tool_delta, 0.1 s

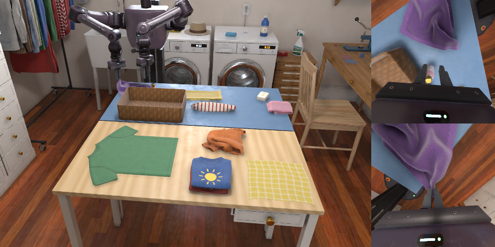R -453 815 1961, 0 100 0, -79 0 -62, 5. L -243 737 1811, 0 100 0, 61 0 79, 30. Base. Camera 870, 0 51 86, 100 0 0

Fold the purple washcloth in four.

R500500500500500500500 L506494502500500503500 B500500500
